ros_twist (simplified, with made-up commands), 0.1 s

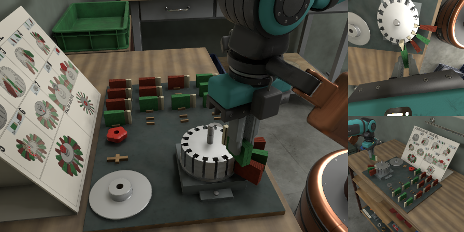R 657 293 142, 0 0 -100, -89 -45 0, 13. Camera 755 647 441, 2 -82 -57, -100 -1 -1

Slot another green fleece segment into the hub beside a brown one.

twist: {linear: {x: 0.002, y: 0.001, z: -0.022}, angular: {x: -0.02, y: -0.02, z: 0.02}}
gripper: {position: 0.000}
